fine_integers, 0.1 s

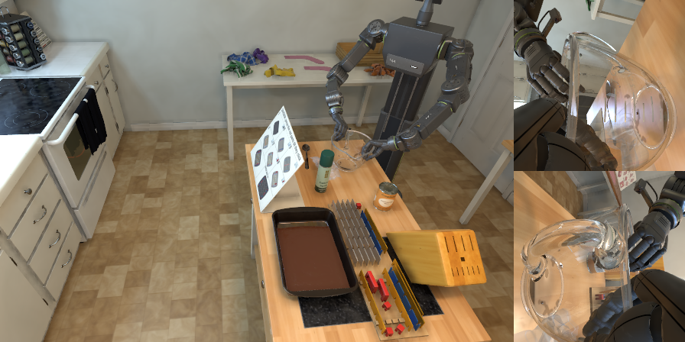R 650 -37 1034, 60 5 -80, 7 99 12, 0, tips 12 36 104, 18 47 105, 5 48 105, -11 49 101, -23 50 91. L 678 140 1031, 55 -24 -80, 25 96 -12, 0, tips 13 -32 104, 17 -43 105, 4 -44 105, -10 -45 102, -23 -43 92. Base. Camera 1864 534 1894, -57 -51 -64, -68 73 3
65043,-3707,103444,1336,24913,1174,0,1210,3605,10390,1788,4659,10528,458,4783,10525,-1134,4922,10086,-2273,4963,9078,67781,13991,103061,2679,24986,-2540,0,1326,-3199,10407,1744,-4255,10476,372,-4389,10529,-1031,-4491,10159,-2304,-4346,9200,0,0,0

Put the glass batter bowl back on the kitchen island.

64661,-3826,102169,1409,24889,1167,51,1552,7008,8189,1623,2782,9606,441,3340,9741,-1048,4377,9873,-2257,4836,9059,67475,14147,101834,2532,24978,-2532,0,1573,-6734,8190,1555,-2360,9388,415,-3402,9962,-1050,-4215,10069,-2196,-3873,9015,-1,16,-1
